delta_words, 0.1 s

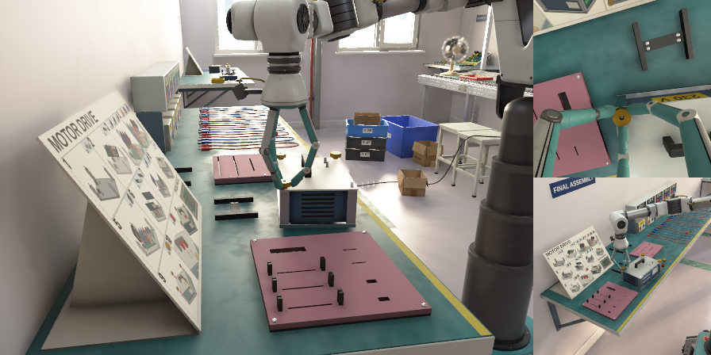R 31 263 759, 0 100 0, 60 0 80, 19, tips 0 -16 199, 14 5 198, -13 9 198. Base. Camera 361, 0 32 95, 100 1 0

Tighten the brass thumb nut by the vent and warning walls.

R right 1 up 1 away 1 cw 6 close 15t500518494i478492491m519486491 B500500500
